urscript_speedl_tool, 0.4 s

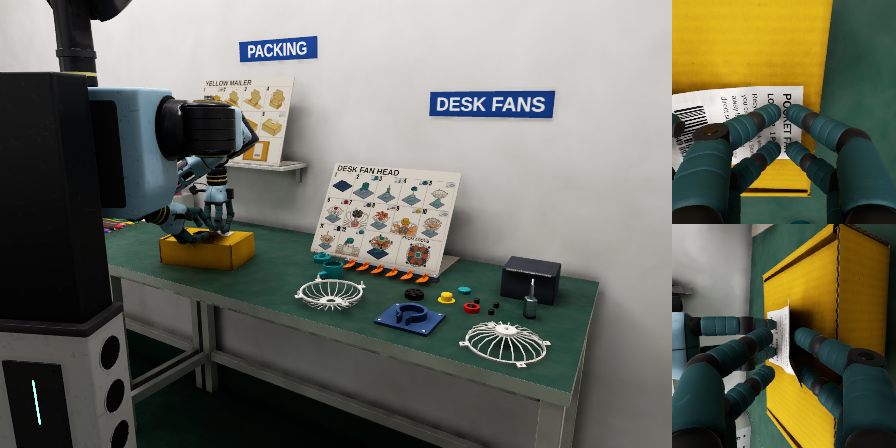R -381 347 1334, 54 47 70, -14 87 -48, 16, tips 19 -16 131, 19 16 131, -19 20 131, -19 -16 131. L -348 365 1416, 0 100 0, 26 0 96, 3, tips 18 9 131, 19 -10 131, -19 -10 131, -19 9 131. Base. Camera 455, 0 24 97, 100 0 0

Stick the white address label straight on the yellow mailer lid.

speedl(in_tool([0.001, -0.006, -0.002, 0.00, 0.00, 0.00]), a=5) # right
rq_move(218) # right
set_thumb([0.000, 0.000, 0.000]) # right
set_index([0.000, 0.000, 0.000]) # right
set_middle([0.000, -0.008, 0.001]) # right
set_ring([0.000, 0.000, 0.000]) # right
speedl(in_tool([0.000, 0.000, 0.000, 0.00, 0.00, 0.00]), a=5) # left
rq_move(241) # left
set_thumb([0.000, 0.000, 0.000]) # left
set_index([0.000, 0.000, 0.000]) # left
set_middle([0.000, 0.000, 0.000]) # left
set_ring([0.000, 0.000, 0.000]) # left
set_base([0.000, 0.000, 0.000])
